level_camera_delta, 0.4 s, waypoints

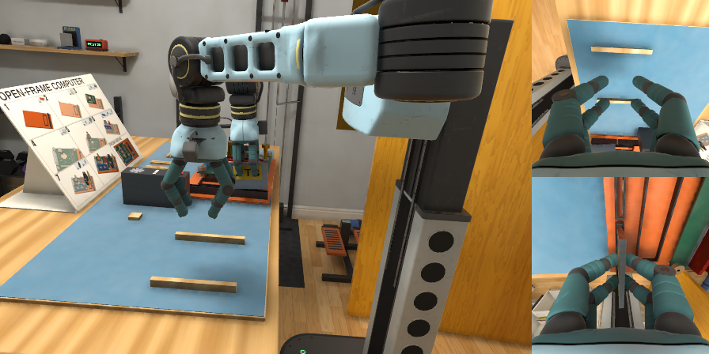R -27 303 854, 10 99 4, 5 -4 100, 0, tips 18 -7 130, 19 9 130, -19 8 131, -19 -7 131. L -91 255 540, 0 100 1, -100 0 0, 31, tips 19 24 131, 19 -23 131, -19 -24 131, -19 24 131. Base. Camera 396, 2 35 94, 100 -6 0

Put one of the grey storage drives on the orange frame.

R499506500500500505500t500528481i500458463m500456459r500542461 L500500500500500500501t500499500i500500500m500500500r500500500 B500500500
